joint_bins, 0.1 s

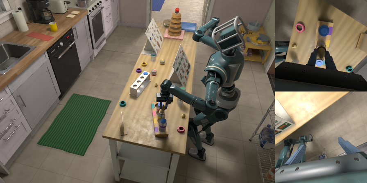R joints 103 -11 80 111 73 97 77, 304 -485 254, 0 0 -100, 0 -100 0, 110. L joints 93 109 -78 104 -87 104 -63, 259 571 211, 1 -1 -100, 85 53 0, 25. Torso joints 370. Base. Camera -170 1525 1297, 42 -61 -67, -83 -56 0

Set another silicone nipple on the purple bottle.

128 128 128 128 128 128 128 255 125 133 124 121 127 121 113 54 127 128 128 128
